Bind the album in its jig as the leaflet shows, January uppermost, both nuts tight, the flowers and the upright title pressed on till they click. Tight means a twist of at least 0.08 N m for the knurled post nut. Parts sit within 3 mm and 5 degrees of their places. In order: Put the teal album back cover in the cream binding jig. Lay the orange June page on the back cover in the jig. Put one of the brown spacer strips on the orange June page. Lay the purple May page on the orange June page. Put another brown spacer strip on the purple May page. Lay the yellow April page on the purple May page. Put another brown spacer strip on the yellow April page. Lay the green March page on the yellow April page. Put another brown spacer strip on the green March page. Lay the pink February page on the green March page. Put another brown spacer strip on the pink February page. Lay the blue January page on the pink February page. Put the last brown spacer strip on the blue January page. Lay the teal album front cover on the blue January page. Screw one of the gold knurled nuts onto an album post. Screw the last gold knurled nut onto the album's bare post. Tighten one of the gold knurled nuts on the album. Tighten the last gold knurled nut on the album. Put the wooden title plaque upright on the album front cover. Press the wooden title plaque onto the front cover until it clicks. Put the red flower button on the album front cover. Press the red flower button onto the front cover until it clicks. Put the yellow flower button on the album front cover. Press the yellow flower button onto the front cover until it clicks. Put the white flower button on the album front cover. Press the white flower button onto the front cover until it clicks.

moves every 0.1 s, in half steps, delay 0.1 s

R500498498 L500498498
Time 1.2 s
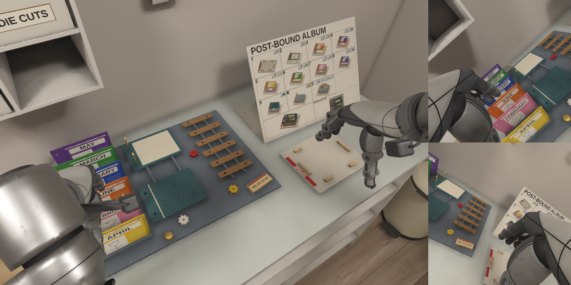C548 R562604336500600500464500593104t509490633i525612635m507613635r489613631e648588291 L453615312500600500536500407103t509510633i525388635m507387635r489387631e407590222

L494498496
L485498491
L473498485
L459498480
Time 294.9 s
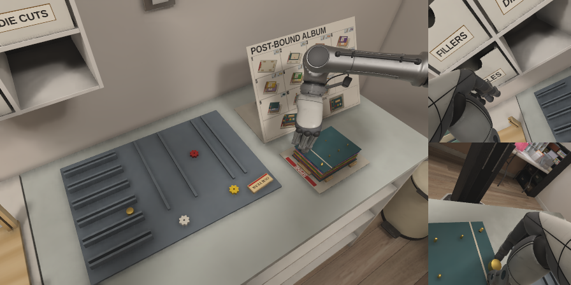C548 R567657391499600500477500403007t516534635i517566636m507547580r490544571e639585369 L419578317500600500566500425103t509510633i525388635m507387635r489387631e421553212

R500498500500502498500t501512496i502489496r500500497
R500498498500534500500t501512496i502488496m500500497r500500497
R500496498502576500500t501512497m500500497r500500497
R504496498502598500500t501513497m500500497r500500497
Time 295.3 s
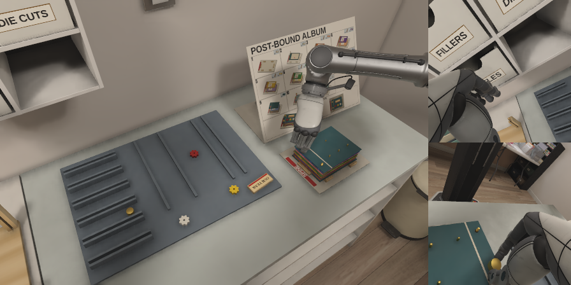C548 R567658391500600500459500409005t516535634i517565635m507548575r490544567e641585368 L418579317500600500566500424103t509510633i525388635m507387635r489387631e421553212

R504496498500604502500t501514496m500500497r500500497e582480465
R502496500500604504500t501513496m500500497r500501497
R502498500502604502500t501513496m500500497r500501497
R502498496502602502500t501513496m500500497r500501497e563514448
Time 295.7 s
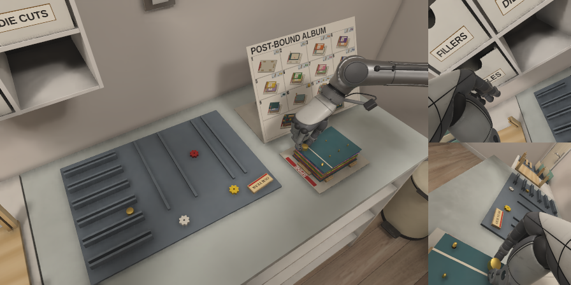C548 R568658391502600500407502463005t516536634i517565635m507548571r490544563e658581361 L419578317500600500566500425103t509510633i525388635m507387635r489387631e421553212

R500496494502600504500t501513496m500500497e552560431
R500496494502600504500t501513496m500501498r499501499
R498498494504602504500t501513496r499502499e505626410
R498496496504602504500t501513496
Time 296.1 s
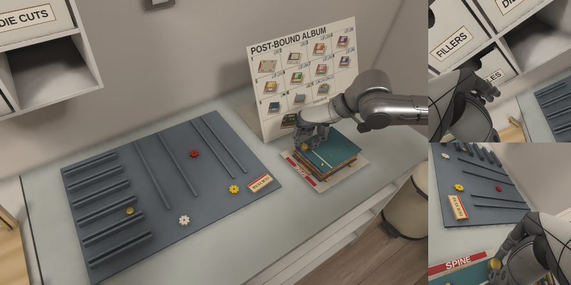C548 R568658391501600499407502537005t516535634i517565635m507548568r489546561e669590348 L419578317500600500566500424103t509510633i525388635m507387635r489387631e421553212

R498496496504604502500
R496496496504604500500
R498496496502604500500
R496496496502604500500
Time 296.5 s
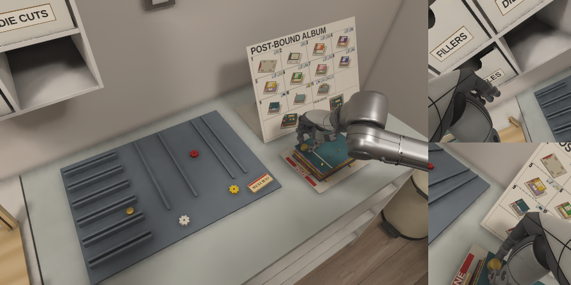C548 R568658391499600499460500592006t516535634i517565635m507549568r489547560e660618330 L419578317500600500566500424103t509510633i525388635m507387635r489387631e421553212

R496496496502604498500t501512496i501491497
R496494496502576498500t501506499i501496499
R496496498502536498500t500499500i501500500
R498496498502512498500i501500500
